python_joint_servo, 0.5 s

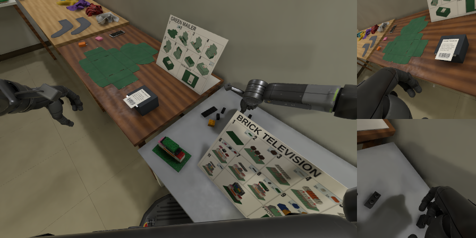R joints 89 53 -115 93 -129 64 -87, 517 -355 69, -12 1 -99, 81 -58 -10, 28, tips 16 17 106, 16 77 107, 6 44 74, -10 40 66, -22 39 60. L joints 81 83 -68 137 67 -77 56, 378 300 281, 0 0 -100, -100 -1 0, 44, tips 15 -17 124, 24 -76 125, 6 -76 125, -10 -40 66, -22 -40 59. Torso joints 294. Base. Camera 85 -5 635, 58 -4 -81, -7 -100 0
right.servo_j([1.554, 0.922, -2.000, 1.630, -2.258, 1.112, -1.524])
right.gripper.move(0.028)
right.move_thumb(0.016, 0.017, 0.106)
right.move_index(0.016, 0.077, 0.107)
right.move_middle(0.006, 0.044, 0.074)
right.move_ring(-0.010, 0.040, 0.066)
right.move_little(-0.022, 0.039, 0.060)
left.servo_j([1.414, 1.443, -1.185, 2.384, 1.166, -1.342, 0.979])
left.gripper.move(0.044)
left.move_thumb(0.015, -0.017, 0.124)
left.move_index(0.024, -0.076, 0.125)
left.move_middle(0.006, -0.076, 0.125)
left.move_ring(-0.010, -0.040, 0.066)
left.move_little(-0.022, -0.040, 0.059)
torso.move(0.294)
base.move(0.000, 0.000, 0.000)

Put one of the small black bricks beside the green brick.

right.servo_j([1.487, 1.014, -2.049, 1.582, -2.441, 0.949, -1.412])
right.move_thumb(0.016, 0.017, 0.107)
right.move_index(0.016, 0.077, 0.108)
right.move_middle(0.006, 0.044, 0.075)
right.move_ring(-0.010, 0.040, 0.065)
right.move_little(-0.021, 0.039, 0.060)
left.servo_j([1.416, 1.442, -1.184, 2.385, 1.167, -1.344, 0.978])
left.gripper.move(0.045)
left.move_middle(0.006, -0.077, 0.125)
left.move_little(-0.021, -0.040, 0.059)
